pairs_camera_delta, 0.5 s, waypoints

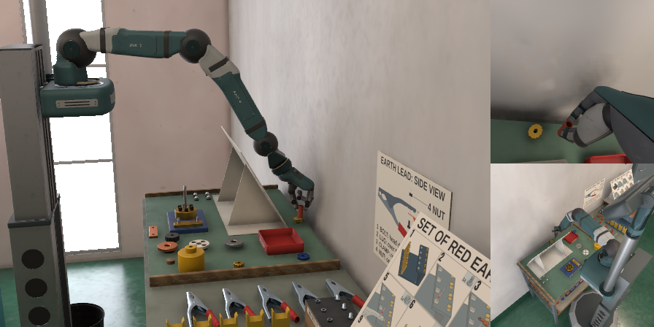R 175 134 1856, 0 88 47, 95 15 -29, 3, tips 15 35 124, 15 61 126, 7 44 64. Base. Camera 685, -1 -97 -25

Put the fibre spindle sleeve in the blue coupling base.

position x=-70 y=-100 z=-1 rotation rx=+0.0 ry=+0.2 rz=+0.3 grip=-3 thumb thumb_x=+1 thumb_y=+9 thumb_z=-3 index index_x=+2 index_y=-9 index_z=-3 middle middle_x=+0 middle_y=+1 middle_z=-2 | base forward=+0 left=+0 turn_left=+0.0
